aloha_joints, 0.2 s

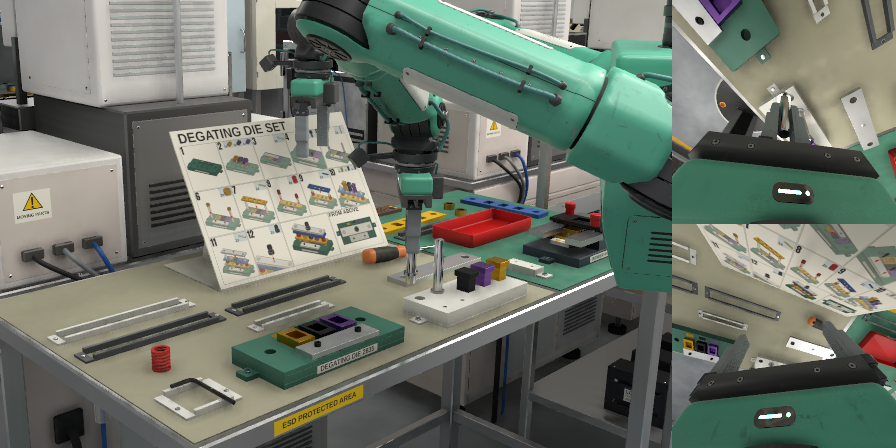R joints 104 41 -95 88 -80 95 -134, 646 -249 244, -1 0 -100, 0 -100 0, 110. L joints 113 3 -113 108 -73 63 -68, 427 -87 125, -1 0 -100, 27 -96 0, 15. Torso joints 610. Base. Camera 181 1216 522, 27 -93 -27, -96 -28 1
[1.968, 0.044, -1.980, 1.883, -1.274, 1.094, -1.181, 0.14, 1.812, 0.724, -1.659, 1.534, -1.389, 1.652, -2.332, 1.00, 0.610, 0.000, 0.000, 0.000]

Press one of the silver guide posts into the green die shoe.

[1.979, 0.157, -2.010, 1.916, -1.279, 1.103, -1.226, 0.00, 1.811, 0.724, -1.660, 1.535, -1.390, 1.651, -2.331, 1.00, 0.611, 0.000, 0.000, 0.000]
